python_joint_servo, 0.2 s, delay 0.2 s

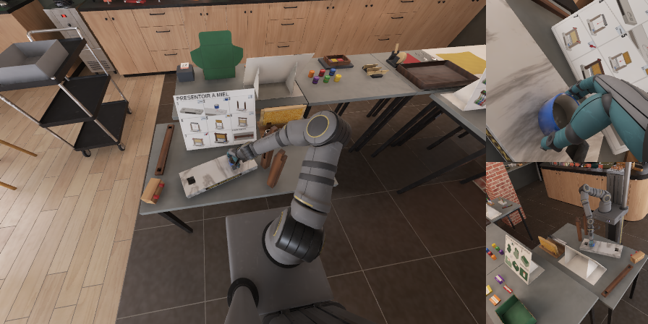R joints 34 53 47 118 46 -18 -89, 483 124 56, 0 0 -100, 87 49 0, 70, tips 12 -2 104, 18 80 106, 3 80 106. Torso joints 572. Base. Camera 9 148 771, 54 -8 -84, -15 -99 0
arm.servo_j([0.591, 0.929, 0.826, 2.063, 0.811, -0.312, -1.553])
arm.gripper.move(0.070)
arm.move_thumb(0.012, -0.002, 0.104)
arm.move_index(0.018, 0.080, 0.106)
arm.move_middle(0.003, 0.080, 0.106)
torso.move(0.572)
base.move(0.000, 0.000, 0.000)

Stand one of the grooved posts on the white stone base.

arm.servo_j([0.423, 0.489, 0.608, 2.139, 1.101, 0.034, -1.560])
arm.gripper.move(0.073)
arm.move_thumb(0.013, -0.003, 0.104)
arm.move_index(0.018, 0.081, 0.105)
arm.move_middle(0.004, 0.082, 0.106)
